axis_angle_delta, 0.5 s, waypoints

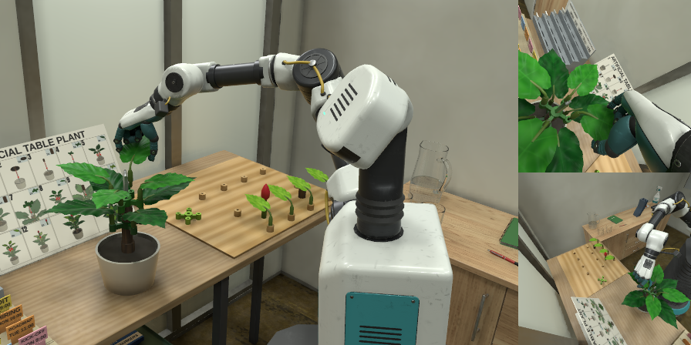R 568 -468 309, 5 -13 -99, 100 6 4, 36, tips 15 12 124, 15 81 125, 6 44 64, -10 42 57, -21 41 52. Base. Camera 90 716 823, 14 -91 -40, -98 -18 6

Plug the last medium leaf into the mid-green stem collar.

position: 0.0 0.1 -0.8; rotation: -0.02 0.14 0.99 0.2; gripper: 2.1; thumb: 0.0 0.6 0.0; index: 0.1 -0.6 0.0; middle: 0.0 0.0 0.0; ring: 0.0 0.0 0.0; little: 0.1 -0.1 0.1
base: 0.0 0.0 0.0
